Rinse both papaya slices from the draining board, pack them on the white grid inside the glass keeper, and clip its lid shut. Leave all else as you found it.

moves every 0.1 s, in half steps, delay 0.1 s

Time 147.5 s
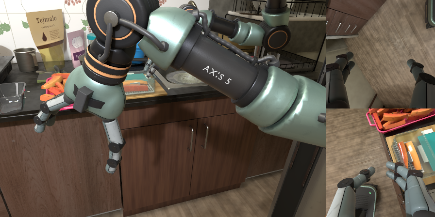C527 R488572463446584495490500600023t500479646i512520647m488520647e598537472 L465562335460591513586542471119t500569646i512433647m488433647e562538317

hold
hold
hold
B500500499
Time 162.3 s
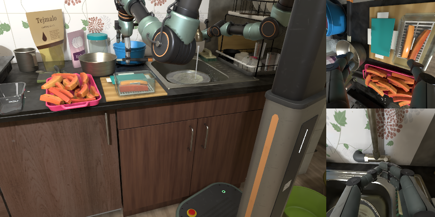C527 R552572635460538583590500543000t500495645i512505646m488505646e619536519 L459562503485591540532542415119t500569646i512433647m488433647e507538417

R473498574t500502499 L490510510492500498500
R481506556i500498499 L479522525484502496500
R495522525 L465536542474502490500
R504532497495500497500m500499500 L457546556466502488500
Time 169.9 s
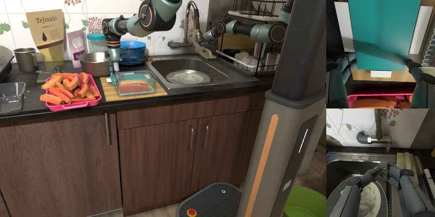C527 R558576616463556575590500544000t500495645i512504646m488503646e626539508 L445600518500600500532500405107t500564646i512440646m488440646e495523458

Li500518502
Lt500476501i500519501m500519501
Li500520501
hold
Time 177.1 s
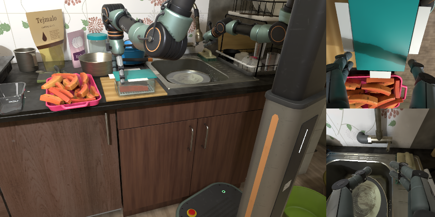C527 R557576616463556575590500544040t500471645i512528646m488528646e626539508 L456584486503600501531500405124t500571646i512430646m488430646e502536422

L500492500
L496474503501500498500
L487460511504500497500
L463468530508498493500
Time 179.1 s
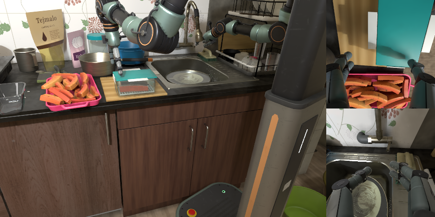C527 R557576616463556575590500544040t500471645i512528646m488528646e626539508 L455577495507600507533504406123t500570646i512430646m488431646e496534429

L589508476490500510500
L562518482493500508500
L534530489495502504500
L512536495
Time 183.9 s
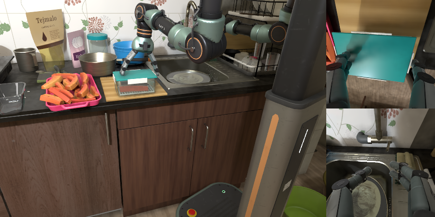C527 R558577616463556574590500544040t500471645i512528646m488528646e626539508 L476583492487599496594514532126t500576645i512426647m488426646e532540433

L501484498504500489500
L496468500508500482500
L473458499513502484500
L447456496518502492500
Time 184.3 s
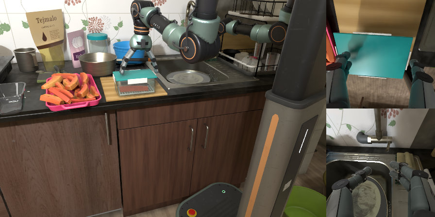C527 R558577617463556574590500544040t500471645i512528646m488528646e626539508 L476579493495600499595505532126t500575646i512426647m488426646e527540432

L425456495523500499500
L414458494525500505500
L411458496526500507500
L411460496526500507500
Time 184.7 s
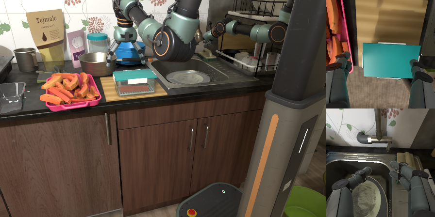C527 R557576616463556574590500544040t500471645i512528646m488528646e626539508 L460571492494599515595500532126t500575646i512426647m488426646e508538422

L413462496526498507500
L421464495523498508500
L436470497518500508500
L455478498513500505500
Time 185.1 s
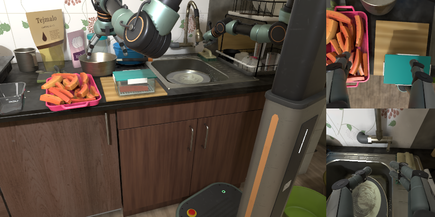C527 R557576616463556575590500544040t500471645i512528646m488528646e626539508 L442563492489594531595500533126t500575646i512426647m488426646e490530410

L478488499
hold
hold
hold
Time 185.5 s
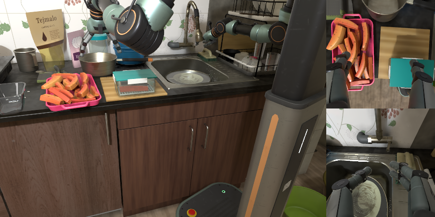C527 R557576616463556575590500544040t500471645i512528646m488528646e626539508 L437562492488593535595500533126t500575646i512426647m488426646e485527406

hold
hold
L503498499
hold
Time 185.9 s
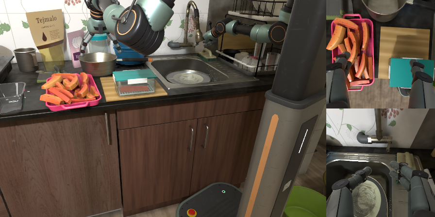C527 R557576616463556575590500544040t500471645i512528646m488528646e626539508 L437562492488593535595500533126t500575646i512426647m488426646e485527406

hold
L503498499
hold
hold
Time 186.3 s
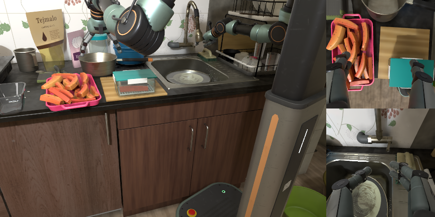C527 R557576616463556575590500544040t500471645i512528646m488528646e626539508 L438562492488593535595500533126t500575646i512426647m488426646e486527406

hold
hold
hold
hold
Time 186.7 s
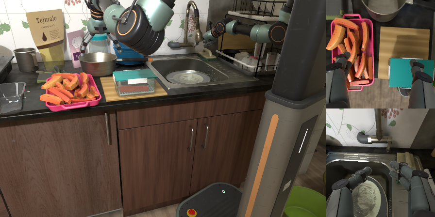C527 R557576616463556575590500544040t500471645i512528646m488528646e626539508 L438562492488593535595500533126t500575646i512426647m488426646e486527406

hold
hold
hold
hold
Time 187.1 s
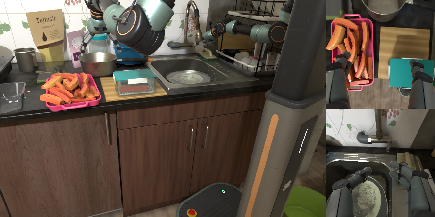C527 R557576616463556575590500544040t500471645i512528646m488528646e626539508 L438562492488593535595500533126t500575646i512426647m488426646e486527406

hold
hold
hold
hold
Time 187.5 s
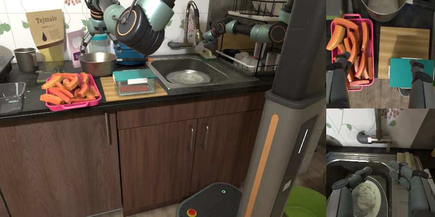C527 R557576616463556575590500544040t500471645i512528646m488528646e626539508 L438562492488593535595500533126t500575646i512426647m488426646e486527406

done
